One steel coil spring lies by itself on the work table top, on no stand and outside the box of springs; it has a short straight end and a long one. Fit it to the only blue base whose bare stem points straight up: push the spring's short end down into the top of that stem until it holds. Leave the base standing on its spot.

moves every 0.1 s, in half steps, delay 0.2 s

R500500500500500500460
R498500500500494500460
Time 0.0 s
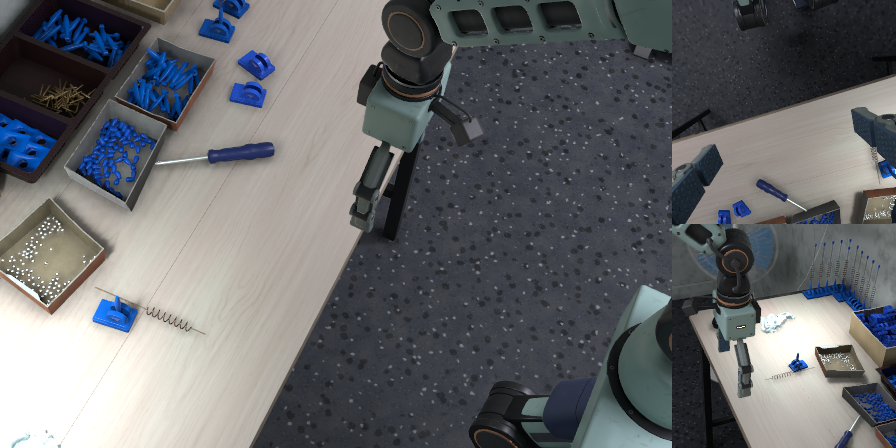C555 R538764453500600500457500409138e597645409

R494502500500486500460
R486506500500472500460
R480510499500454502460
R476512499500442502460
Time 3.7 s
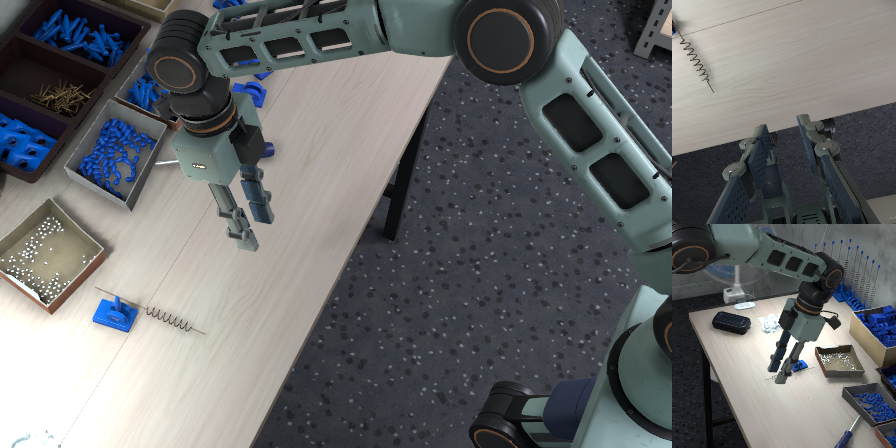C555 R499788451530595488538500592034e557686443

R465526465
R455534456
R454538452
R454540452
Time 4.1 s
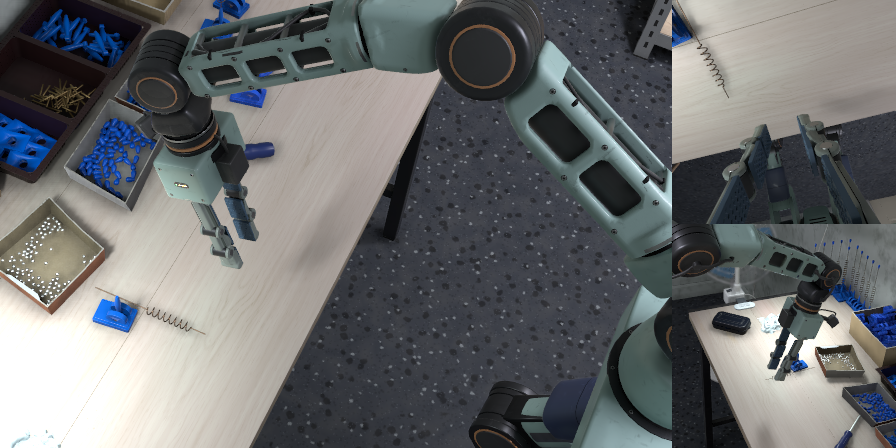C555 R493792446530595487538500592034e553690441

R455542456
R461546463
R471546469
R481538479
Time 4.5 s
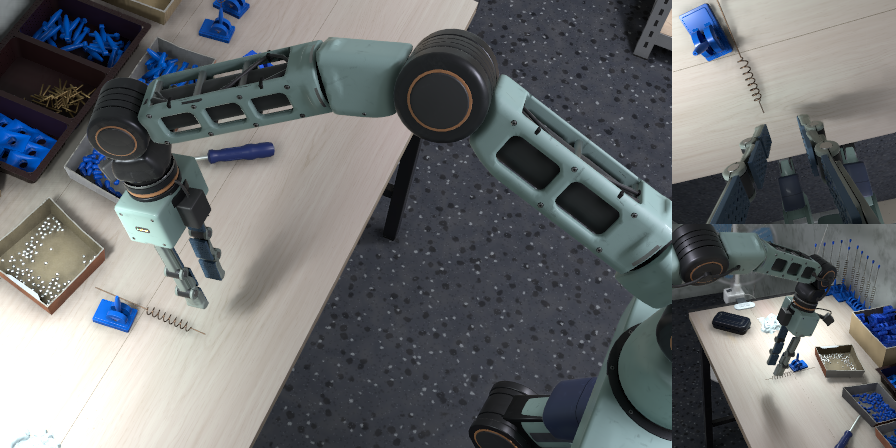C555 R484801436531594488538500592034e544700435

R490526492
R496514498
hold
hold
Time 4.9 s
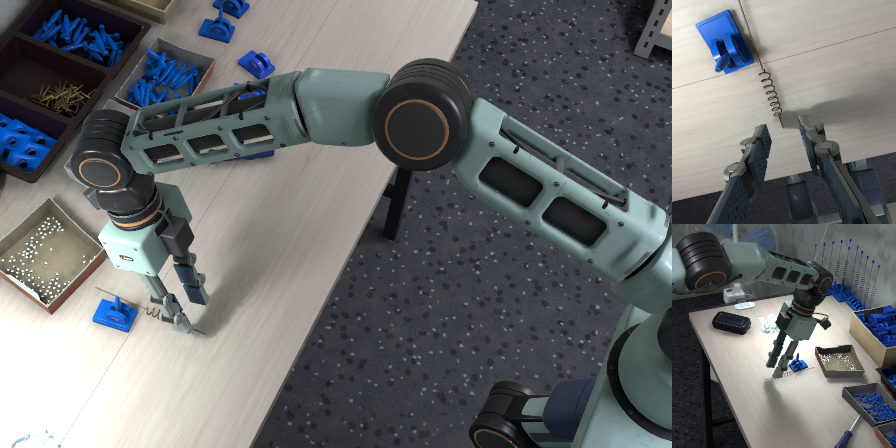C555 R480808432530595488538500592034e540708432

hold
hold
hold
R500504500
R500508498
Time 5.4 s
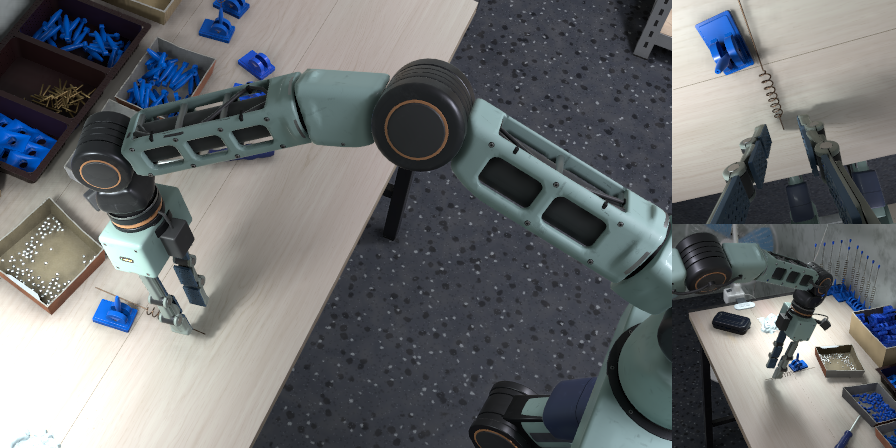C555 R480809432530595488538500592034e540708432

R500512498
R500510498
R500510500
R500510500
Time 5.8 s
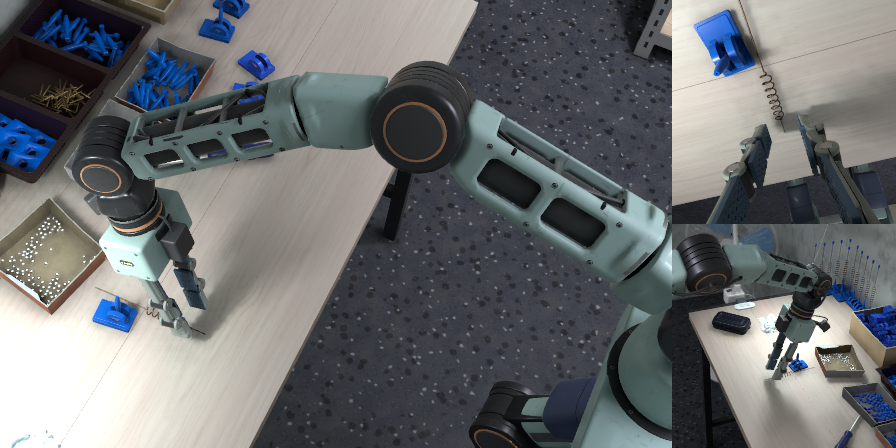C555 R480810432530595488538500592034e539709432

R500510500
R500510500
R500510500
R500510500
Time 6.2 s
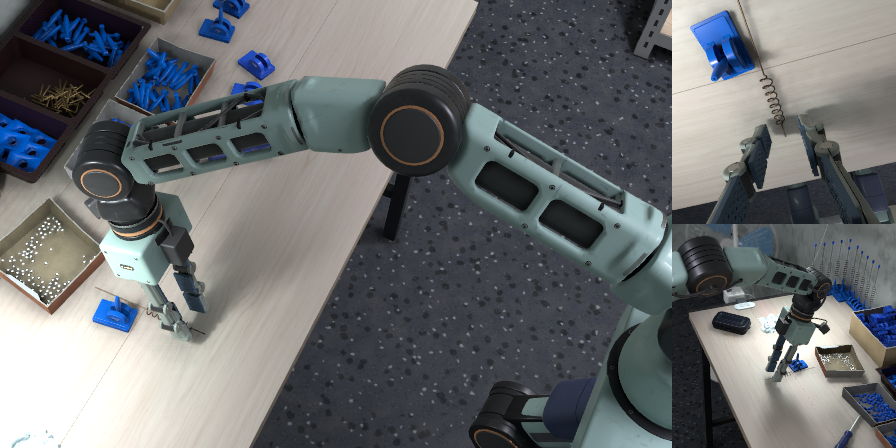C555 R480812432530595488538500592034e539710432

R500508500
R500506500
R500506500
R500506500
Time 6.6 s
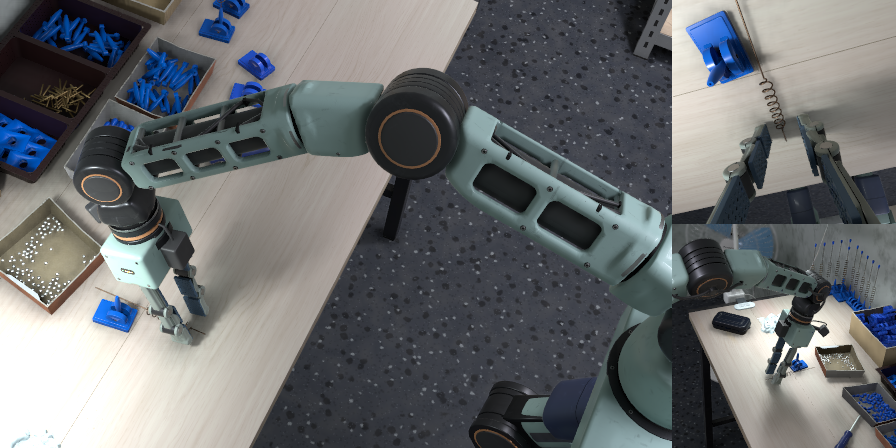C555 R480814432530595488538500592034e539711432

R500504500
R500504500
R500506500
R500500500
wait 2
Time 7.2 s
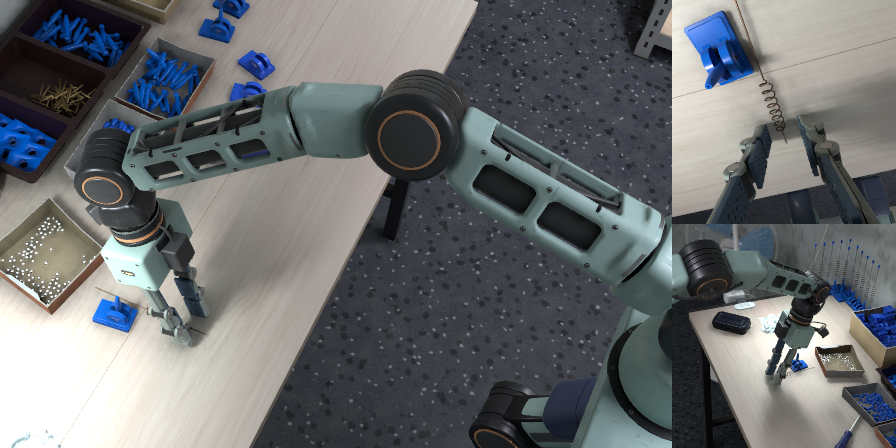C555 R480815432530595488538500592034e538712432

hold
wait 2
R500500500500500500466
hold
hold
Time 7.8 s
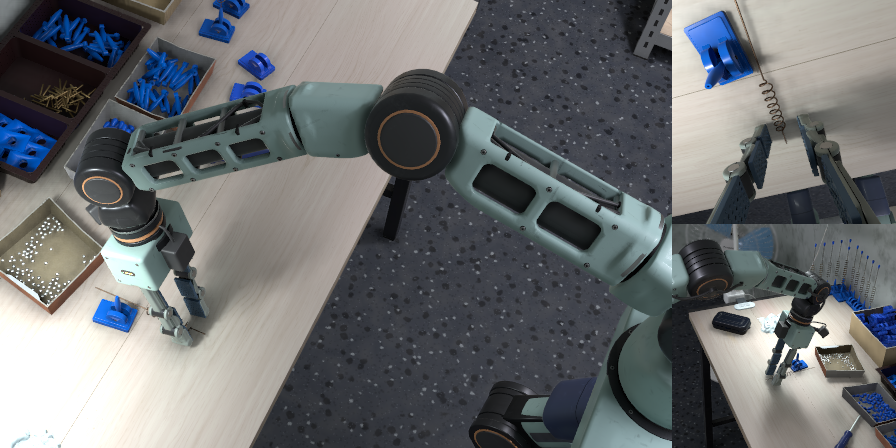C555 R480815432530595488538500592034e539712432

hold
hold
hold
hold
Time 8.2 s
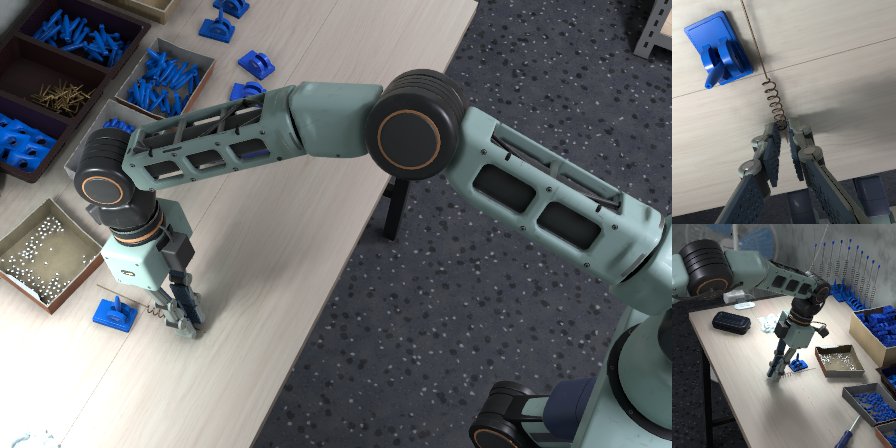C555 R480815432530595488538500592012e539712432

hold
R500498500
R500488500500500502500
R500474500502502506500
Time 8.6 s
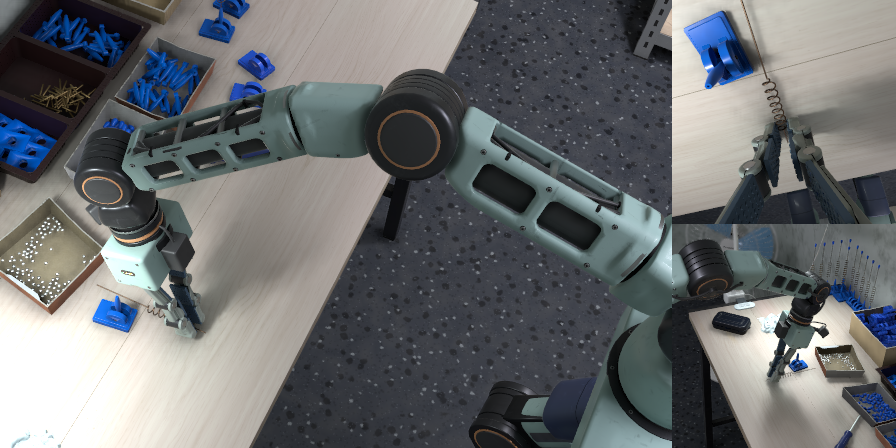C555 R480815432530595488538500592011e539712432

R504458500509506520500
R508452498517510533500
R512452500521516541500
R512460498523522543500
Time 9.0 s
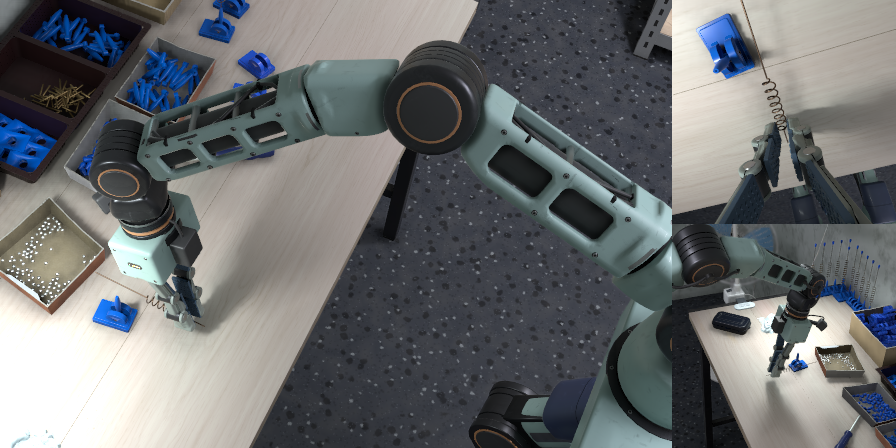C555 R480809432520598492541500591011e542702433

R514466498525526543500
R514472494527524541500
R512478494527522537500
R510482494525522533500
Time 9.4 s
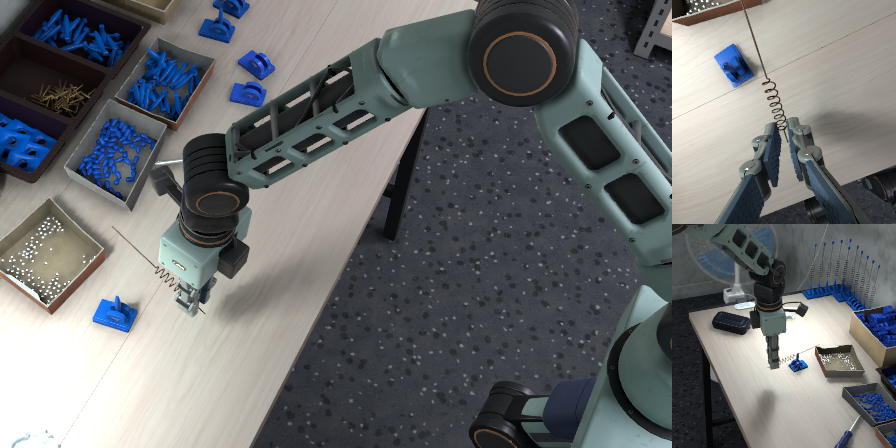C555 R482801432491599506554500584011e556675427

R508484494523520527500e500470376
R506490494521516521500e494490384
R504494496519514519500e492504378
R504494496517514517500e492516370
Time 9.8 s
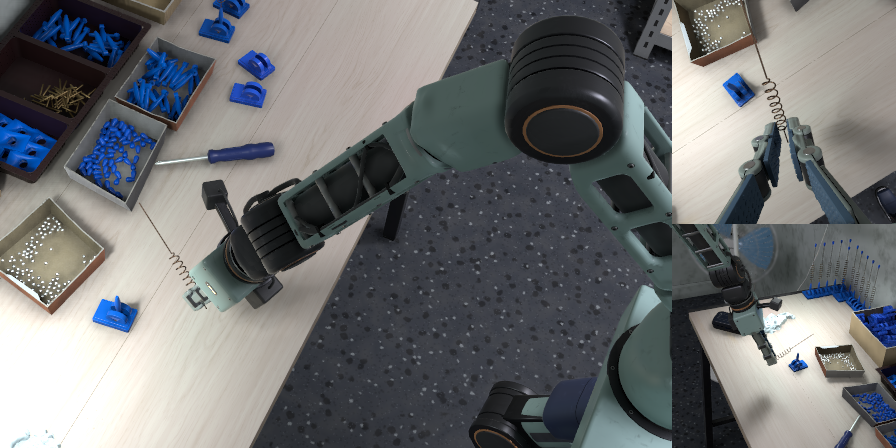C555 R485797431469591527566500575011e560663403

R506492496519514517500e495528364
R506492496521514517500e498530388
R504494496523516519500e496526428
R502494496523516519500
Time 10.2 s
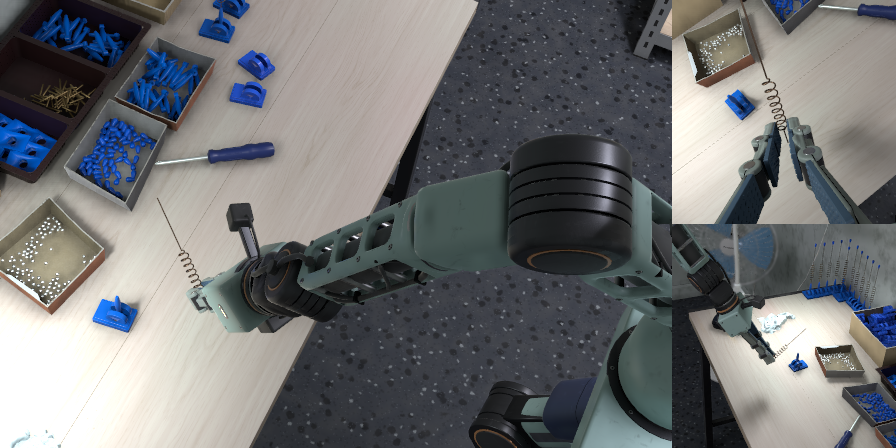C555 R486795429460581544573500568011e558666377

R502496494523516519500
R502494490533520523500
R502496488541524527500
R502498488541522525500
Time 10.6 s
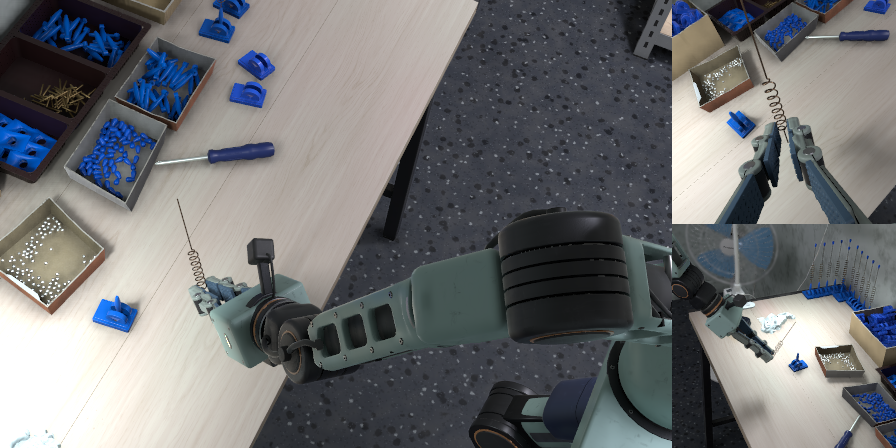C555 R487794428456568559580500560011e557671364

R502502492535520519500
R502504494524514513500
R500504496514508506500
R500500500506504502500
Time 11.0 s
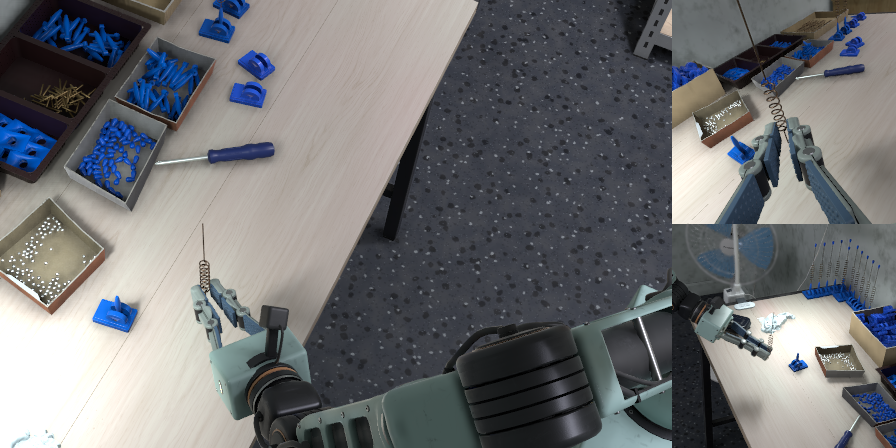C555 R487793425458537583589500545011e553688348

hold
hold
R490500502
R478502503
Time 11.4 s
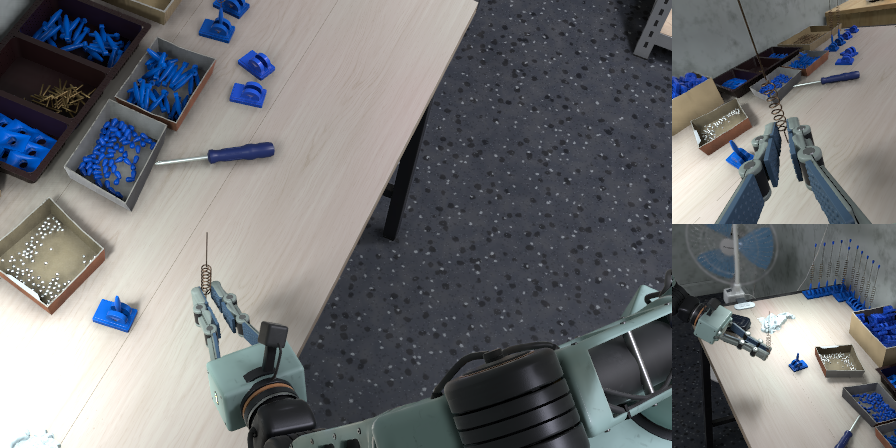C555 R487794425460533586591500542011e552693346

R458502505
R438502506
R428504508
R428508508
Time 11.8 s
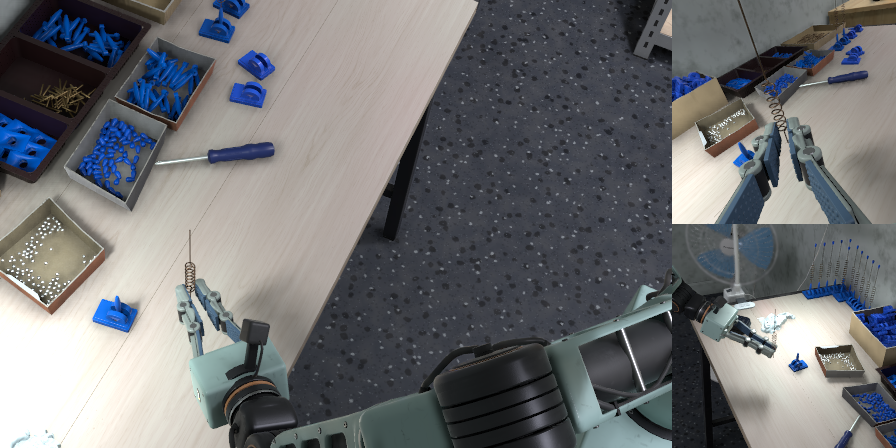C555 R482794426460533586591500542011e550694347

R434510506
R444510506
R460510505
R476510503498498500500
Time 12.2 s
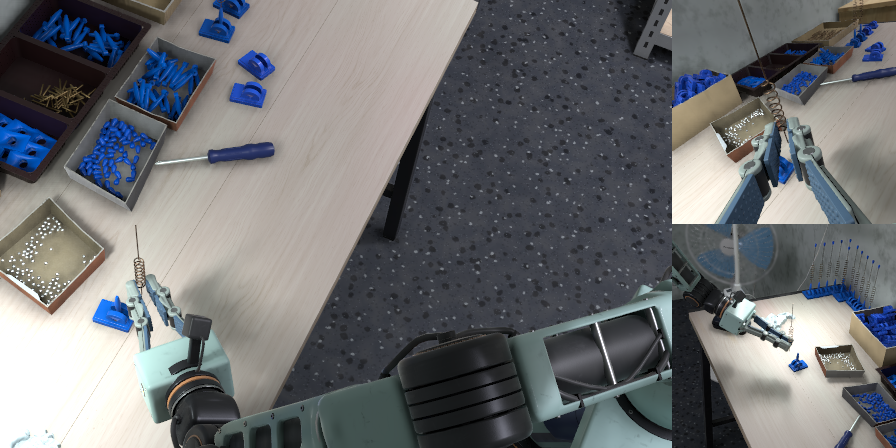C555 R467795427461533586591499542011e544700353

hold
hold
R500500498
hold
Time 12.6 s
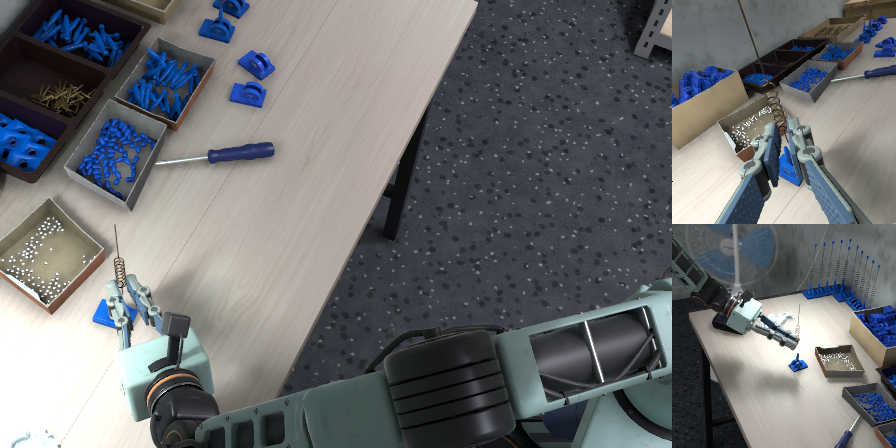C555 R461797428460534585591500542011e541703355

hold
R496502502
R492506502
R492510502
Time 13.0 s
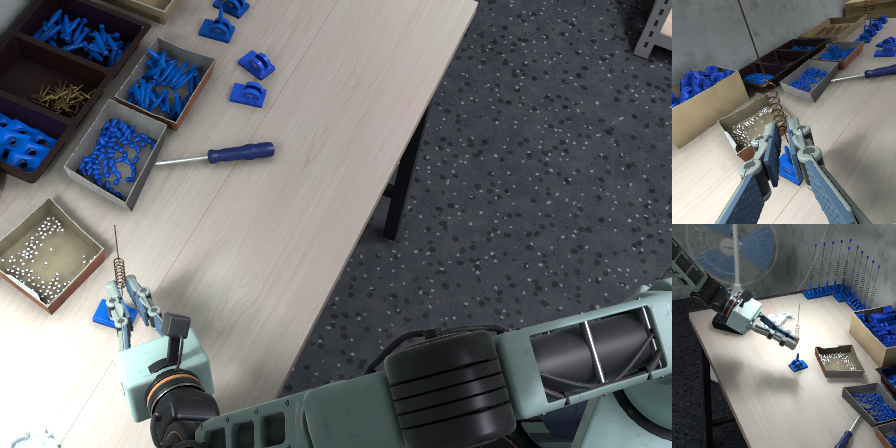C555 R461797428460534585590500543011e541703355

R494510500
R496508500
R498506502
R498506504
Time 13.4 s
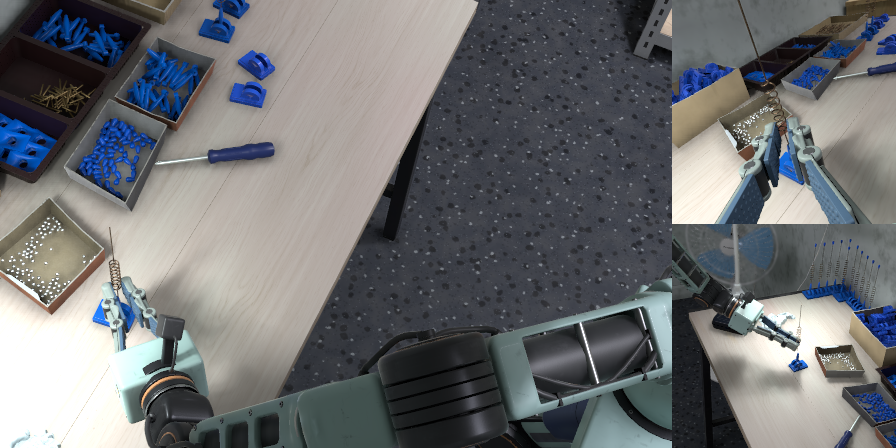C555 R460799428460534585591500542011e540705356

hold
R498504502
R498504502
R498506502
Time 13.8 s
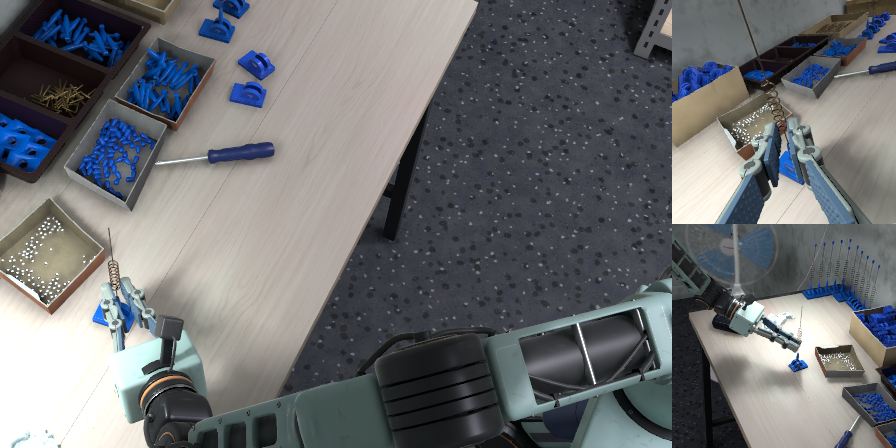C555 R459800429460534585591500543011e540707356

hold
R500504500
R502504500
R502506500
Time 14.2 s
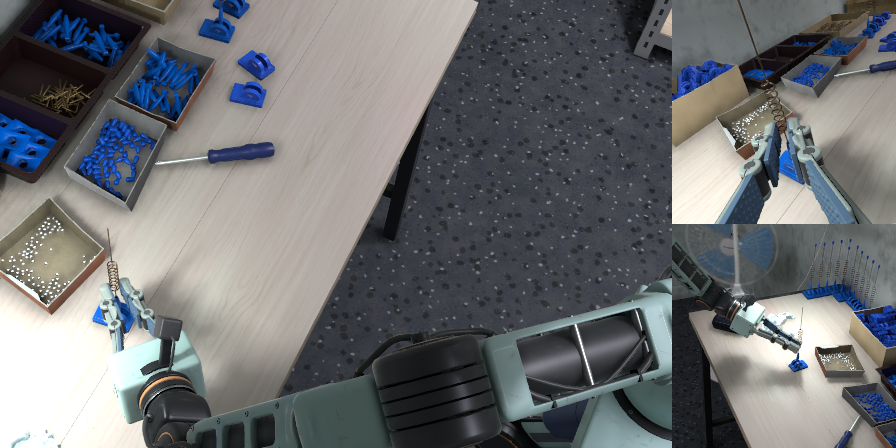C555 R459801429460534585591500543011e539707356

R500506498
R500506498
R500506500
R500506500
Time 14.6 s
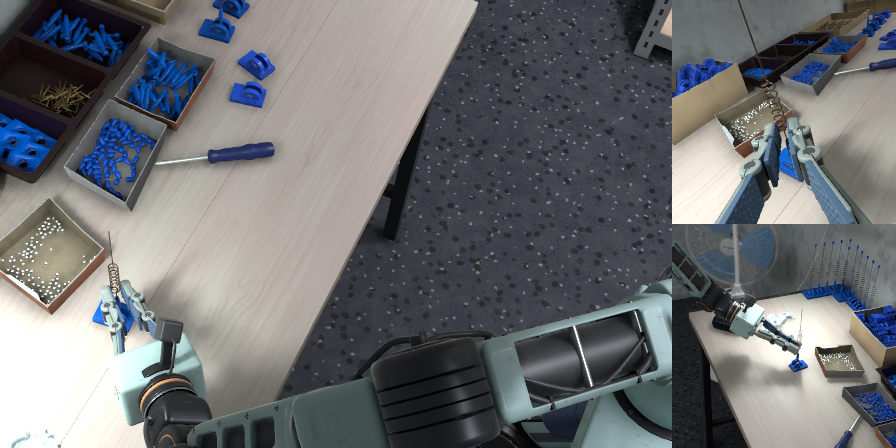C555 R459802429460533585591500543011e539708356

R500500500
hold
hold
hold
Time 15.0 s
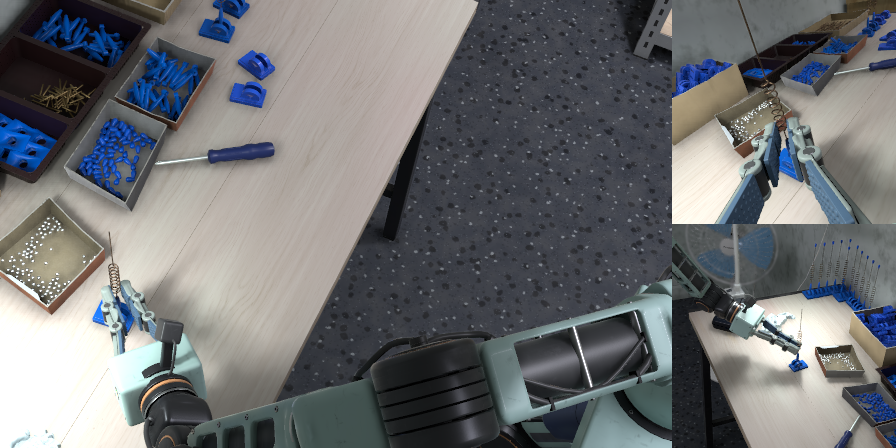C555 R459802429460533585590500543011e539709356

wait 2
R500502500
R500504498
R500506498
R500508500
R500510500
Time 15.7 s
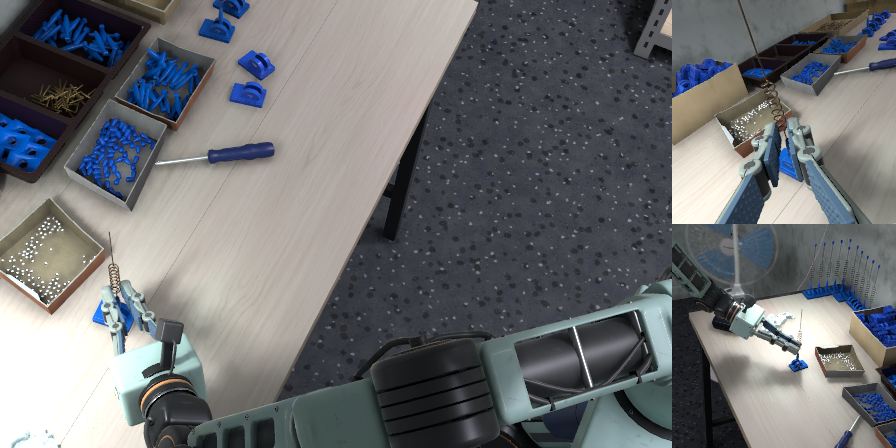C555 R459802429460533585591500542011e539709356

R500512500
hold
hold
R500514500
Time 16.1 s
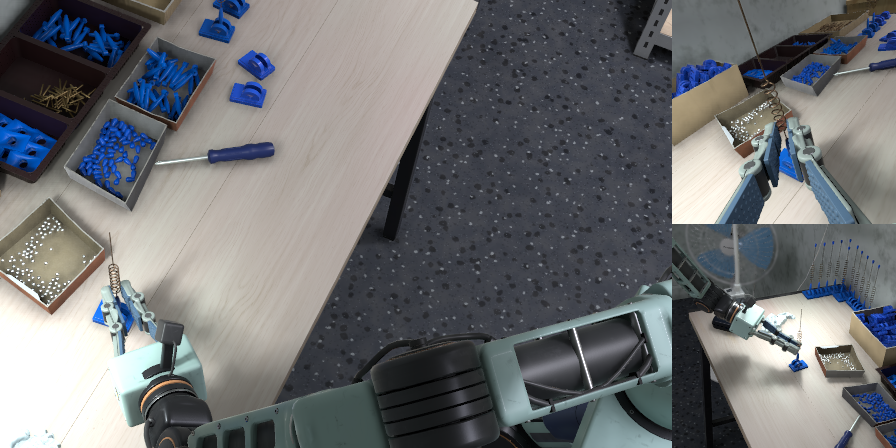C555 R459802429460533586591500542011e539709356

R500516500
R500518500
R500520500
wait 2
R500522498
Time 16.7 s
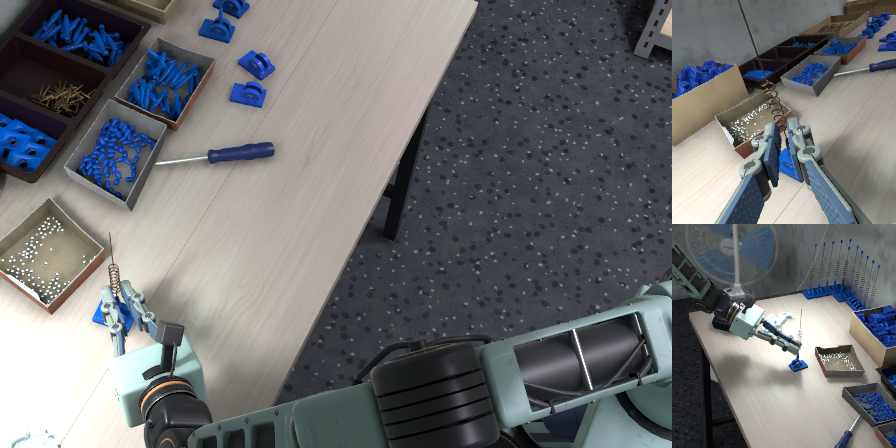C555 R459802429460532586591500542011e539710356

R500524498
R502526498
R502528498
R502530498
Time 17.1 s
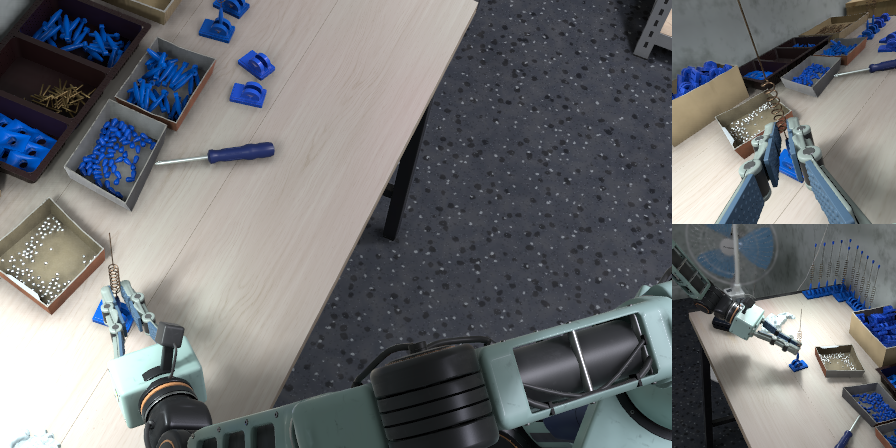C555 R459802429460531586591500542011e539710356

R502532498
hold
hold
R502518498
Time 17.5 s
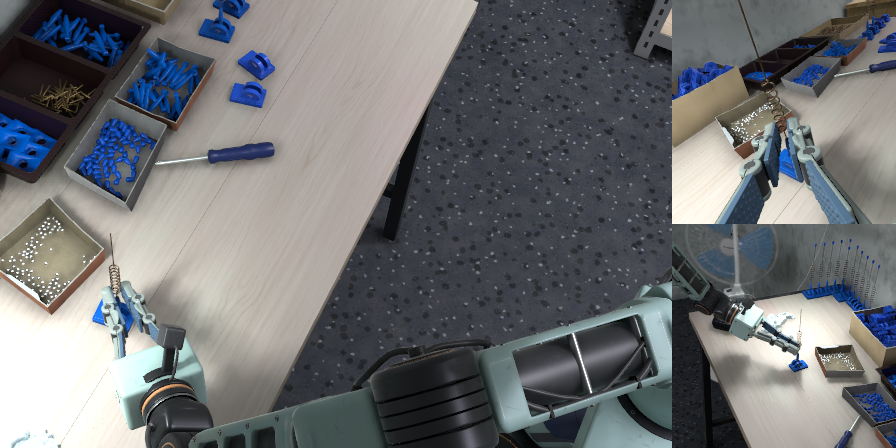C555 R459803429459530586591500542011e539711355

R502506498494500496529
R500504498
R500500500
hold
hold
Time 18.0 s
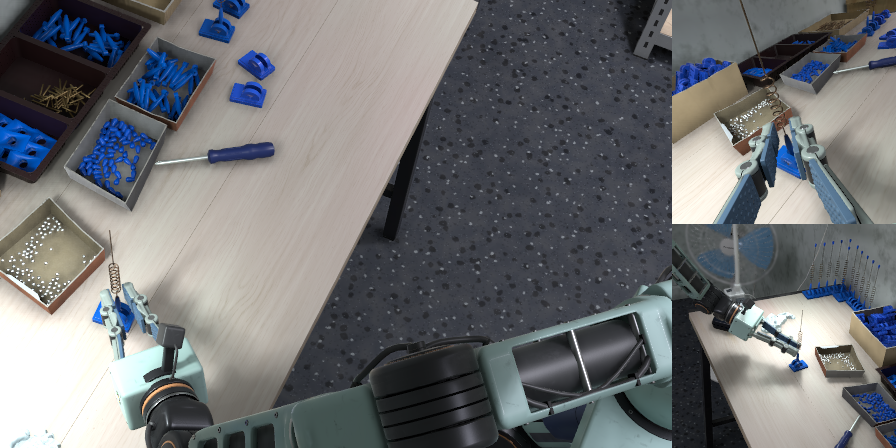C555 R460803428460532586591500543016e539710356

hold
R500500498
R504496492
R509492480
R517482461
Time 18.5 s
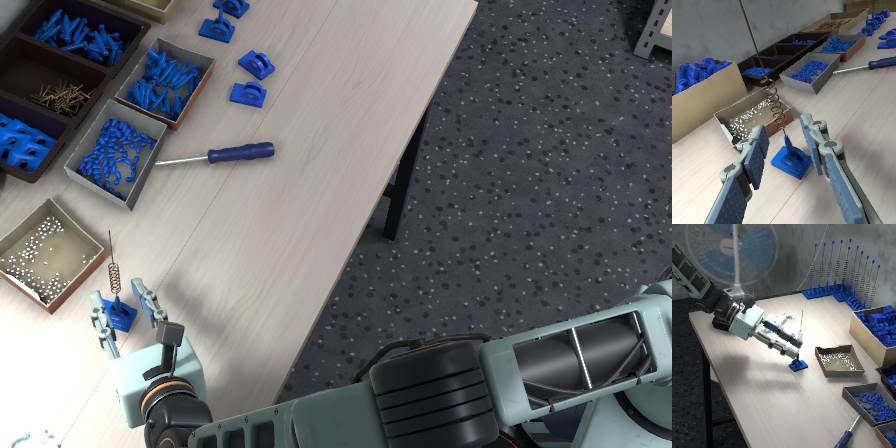C555 R460803428460533585591500542040e539709356

R524472447
R528468447500500500500
R524472453
R515480464
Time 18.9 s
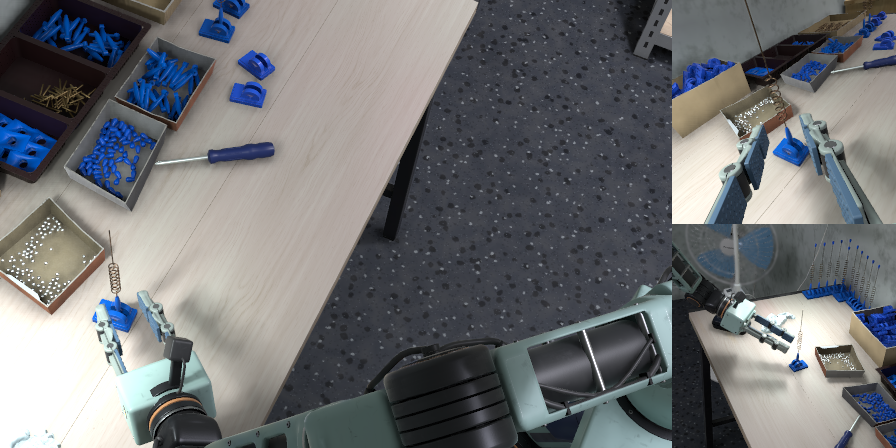C555 R462800422460533585590500543040e542705352

R509488478
R504494490
hold
hold
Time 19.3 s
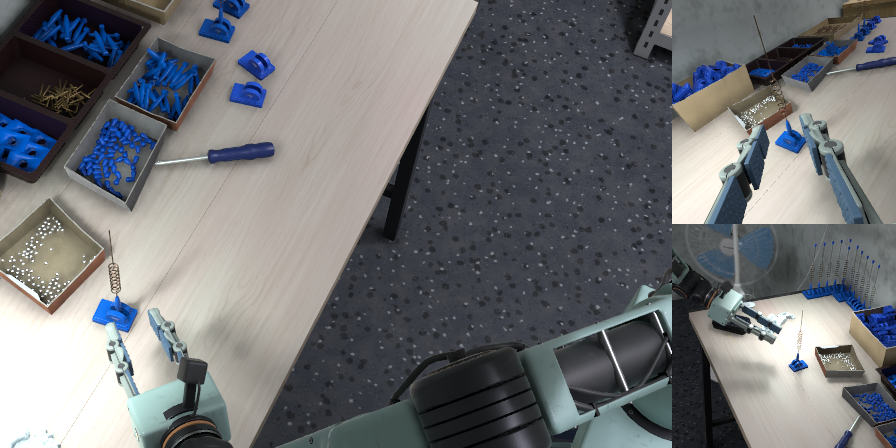C555 R467794413460533585590500543040e546699349

hold
hold
hold
hold
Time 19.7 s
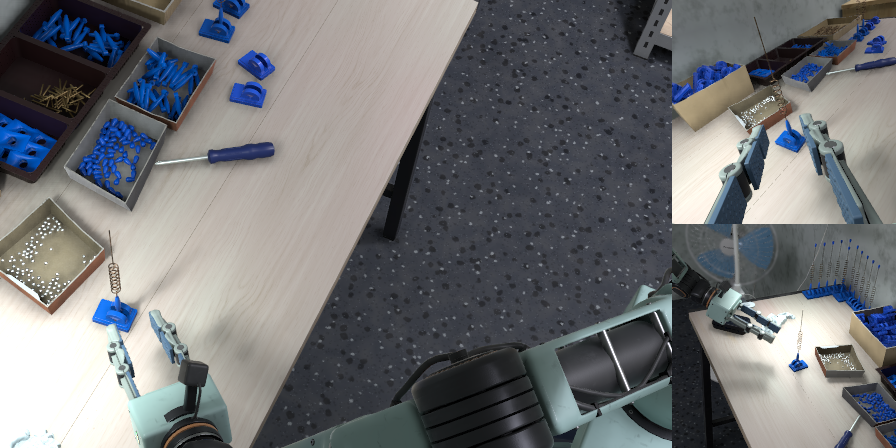C555 R467794413460533585590500543040e547699349

hold
hold
hold
hold
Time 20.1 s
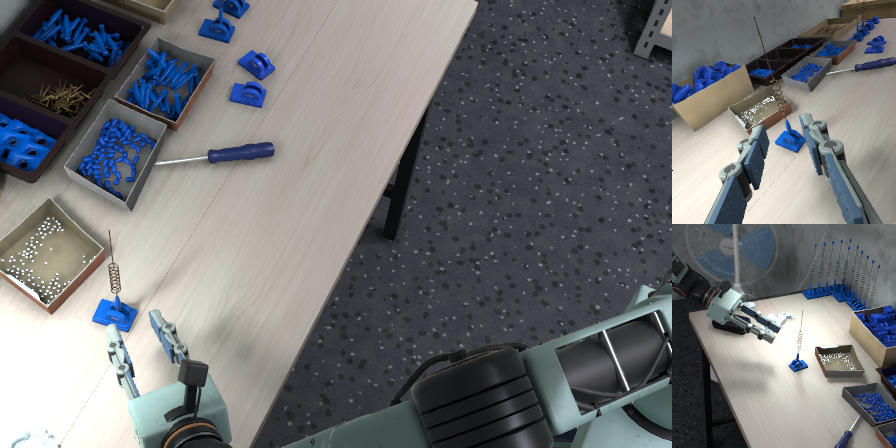C555 R467794413460533585590500543040e547699349

done
